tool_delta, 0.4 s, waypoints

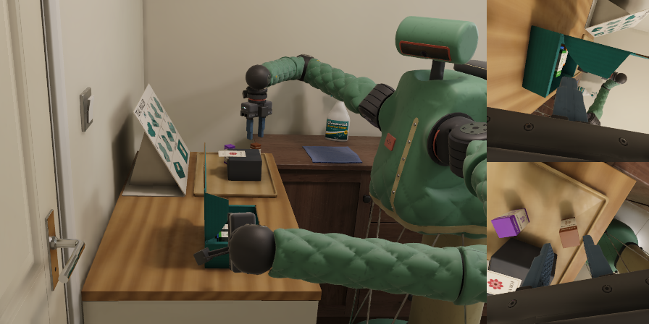R 65 538 1818, 0 100 0, 76 0 65, 42. L 1 523 1000, -17 37 91, -7 -93 36, 0. Camera 647, 1 33 94, 100 -4 0

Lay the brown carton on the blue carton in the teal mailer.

R501501542500500504500 L500500500500500500500
